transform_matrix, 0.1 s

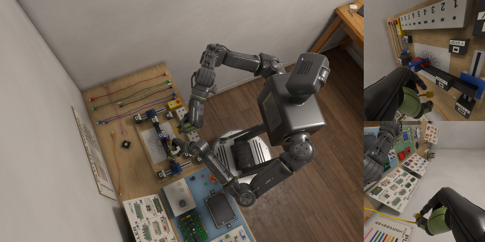R 560 81 501, 74 20 -64, -25 97 0, 1, tips 17 34 125, 16 56 127, 7 44 66, -10 42 58, -21 41 53. L 603 74 138, 74 26 -62, 2 91 40, 16, tips 15 -25 124, 15 -69 126, 7 -44 74, -9 -41 66, -21 -39 59. Base. Camera 645 416 1424, -9 -37 -92, -98 17 3
right matrix: -0.619 -0.253 0.744 0.560 -0.160 0.967 0.197 0.081 -0.769 0.003 -0.639 0.501; gripper: 0.001; thumb: 0.017 0.034 0.125; index: 0.016 0.056 0.127; middle: 0.007 0.044 0.066; ring: -0.010 0.042 0.058; little: -0.021 0.041 0.053
left matrix: -0.669 0.019 0.743 0.603 0.311 0.915 0.257 0.074 -0.675 0.403 -0.618 0.138; gripper: 0.016; thumb: 0.015 -0.025 0.124; index: 0.015 -0.069 0.126; middle: 0.007 -0.044 0.074; ring: -0.009 -0.041 0.066; little: -0.021 -0.039 0.059
base: 0.000 0.000 0.000

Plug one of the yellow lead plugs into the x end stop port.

right matrix: -0.619 -0.253 0.743 0.560 -0.160 0.967 0.197 0.080 -0.769 0.003 -0.640 0.501; gripper: 0.000; thumb: 0.018 0.043 0.122; index: 0.018 0.046 0.124; middle: 0.007 0.044 0.065
left matrix: -0.661 0.033 0.750 0.602 0.327 0.912 0.248 0.074 -0.676 0.409 -0.613 0.138; gripper: 0.017; thumb: 0.014 -0.025 0.124; ring: -0.010 -0.041 0.066
